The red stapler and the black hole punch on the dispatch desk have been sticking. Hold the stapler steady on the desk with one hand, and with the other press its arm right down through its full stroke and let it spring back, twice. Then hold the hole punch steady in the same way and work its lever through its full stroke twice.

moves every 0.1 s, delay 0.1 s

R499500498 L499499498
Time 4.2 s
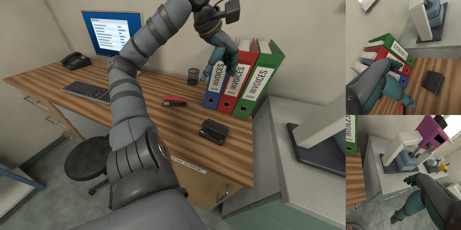C544 R576540264500600500594500534096t515488623i521606624m504606625r487607622l472604602e570508191 L540546346500600500406500466096t515512623i521394624m504394625r487393622l472396602e464537334

R499498498 L499498498
R499493498e500494502 L499493499e500493500
R499486499e501486502 L499486499e501487500
R499480499e501481502 L499480498e501481500
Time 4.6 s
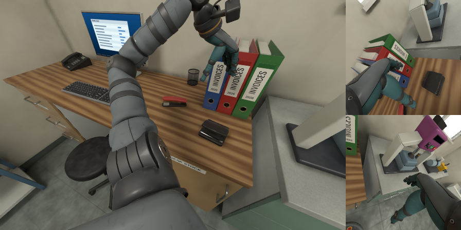C544 R576539264500600500594500534096t515488623i521606624m504606625r487607622l472604602e570508191 L540546346500600500406500465096t515512623i521394624m504394625r487393622l472396602e464537334

R499477498e499479502 L499476498e500475499
R499475498e499479502 L499474498e499473498
R499476498e499479502 L499476498e500475499
R500479499e500480502 L500479498e500478500
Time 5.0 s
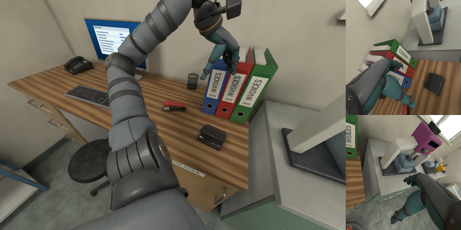C544 R576538263500600500594500534096t515488623i521606624m504606625r487607622l472604602e569507191 L540544345500600500406500465096t515512623i521394624m504394625r487393622l472396602e463535334

R500480499e500480502 L500480499e501480500
R499480499e500481501 L499480499e500480500
R499481498e501481501 L499481498e500482500
R499480498e501480501 L499480498e500481500
